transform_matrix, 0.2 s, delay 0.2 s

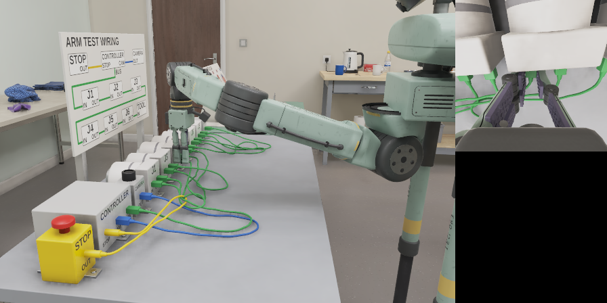R 765 -190 53, 0 0 -100, -8 -100 0, 15. Base. Camera 457 905 398, 15 -95 -28, -99 -15 0
matrix: 0.997 -0.079 0.002 0.765 -0.079 -0.997 0.000 -0.190 0.002 0.000 -1.000 0.053; gripper: 0.015
base: 0.000 0.000 0.000

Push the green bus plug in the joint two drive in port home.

matrix: 1.000 -0.006 0.020 0.767 -0.005 -1.000 -0.005 -0.194 0.020 0.005 -1.000 0.054; gripper: 0.000
